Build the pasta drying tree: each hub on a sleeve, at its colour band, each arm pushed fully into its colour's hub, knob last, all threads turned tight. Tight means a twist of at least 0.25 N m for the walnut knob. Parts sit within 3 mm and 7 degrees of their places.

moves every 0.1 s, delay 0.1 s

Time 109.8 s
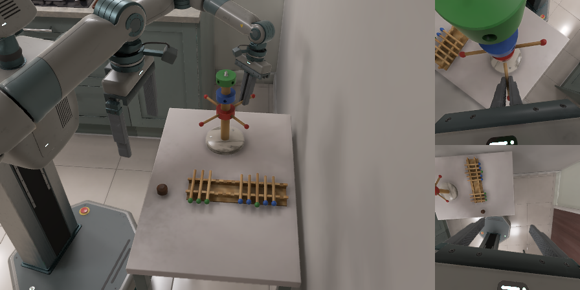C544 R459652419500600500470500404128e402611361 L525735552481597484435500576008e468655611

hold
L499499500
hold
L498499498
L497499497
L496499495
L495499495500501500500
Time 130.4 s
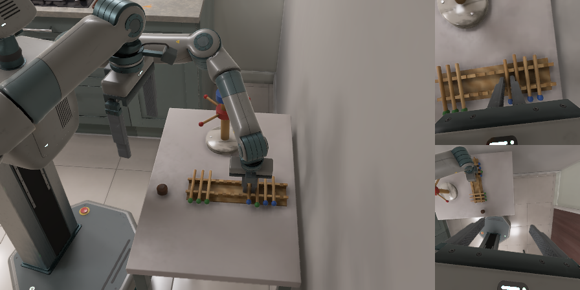C544 R459652418500600500470500404128e402611361 L527766475502597524600500492016e492665529

hold
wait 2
L499494500
L499488501
L499477502
L500470505
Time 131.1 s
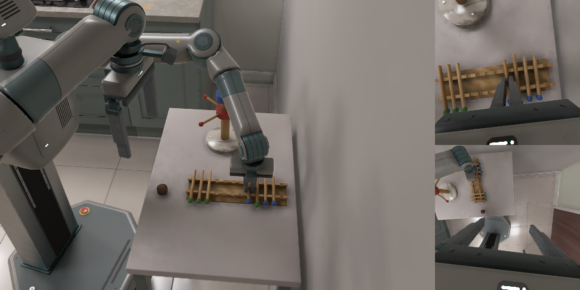C544 R459652418500600500470500404128e402611361 L528764475502597524600500493008e492664529

L502467510499496500500
L503469516500492500500e498481512
L502471521500485500500
L499472523500481500500
L495473524500478500500
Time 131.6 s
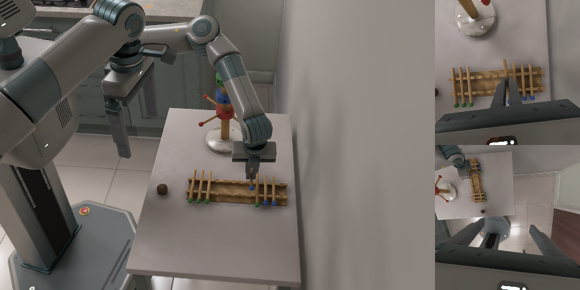C544 R459652418500600500470500404128e402611361 L529752479500597524600500501008e491656534

L493473524500477500500
L492474525500476501500
L494474525500476501500
L496476527500477501500
L499478528500477500500
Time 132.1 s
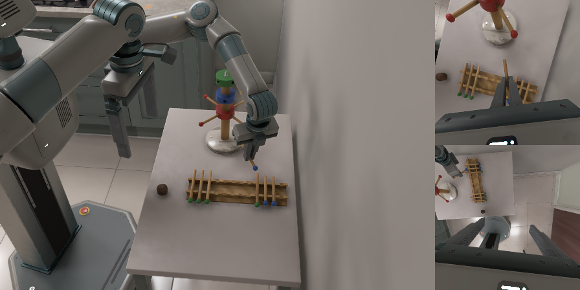C544 R459652418500600500470500404128e402611361 L526741490492597522594500535008e490648545

L500480530501477500500
L501481530501477500500
L502481530500477500500
L503482530500477500500
L505483530500477500500e495493521
